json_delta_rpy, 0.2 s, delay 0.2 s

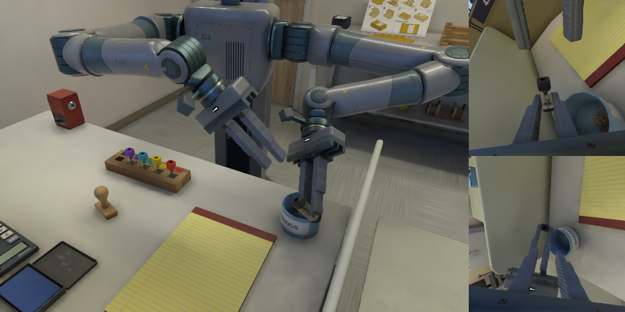R 591 269 181, -1 71 -71, -24 -69 -68, 34. L 621 361 95, 86 9 -51, -31 -68 -66, 21. Base. Camera 1122 355 531, -80 -25 -54, -30 95 1

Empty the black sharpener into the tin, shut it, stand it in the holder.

{"right": {"position": {"x": 0.6, "y": 9.3, "z": -8.7}, "rotation": {"roll": -0.3, "pitch": -0.2, "yaw": -0.2}}, "left": {"position": {"x": -6.6, "y": 1.3, "z": 0.1}, "rotation": {"roll": -0.6, "pitch": -2.7, "yaw": -1.4}, "grip": 0.00}}
